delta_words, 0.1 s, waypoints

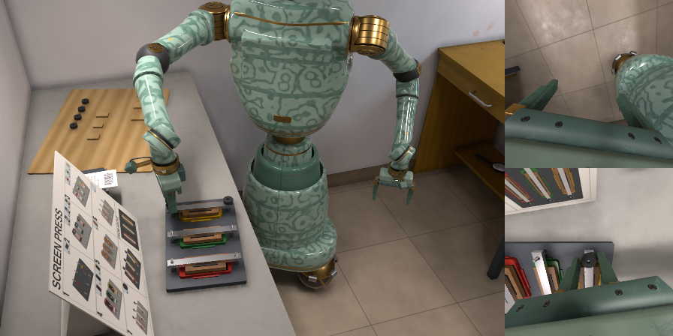R -216 883 981, 0 100 1, -36 -1 93, 33. L 512 1217 1379, 0 100 -1, -97 0 24, 110. Base. Camera 1744, 0 61 79, 100 0 0

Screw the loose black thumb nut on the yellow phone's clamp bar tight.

R right 0 cw 27 close 12 L right 0 tipaway 0 B500500500
